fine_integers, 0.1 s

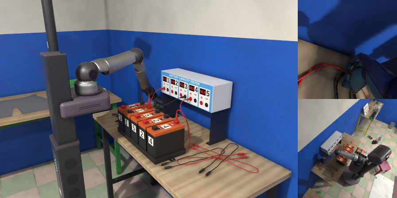R 680 246 820, 2 7 -100, 95 -32 0, 8, tips 18 31 106, 18 63 108, 7 43 74, -10 41 64, -21 39 59. Base. Camera -305 -1214 1502, 49 81 -32, 85 -52 -2
68013,24600,81984,-25154,-18111,-921,764,1752,3051,10608,1774,6287,10771,659,4343,7395,-1000,4102,6416,-2131,3932,5861,0,0,0

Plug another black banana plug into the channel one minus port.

68004,24609,82474,-25139,-18137,-929,862,1751,2907,10693,1765,6325,10731,654,4341,7364,-1002,4093,6502,-2141,3941,5949,-10,0,1
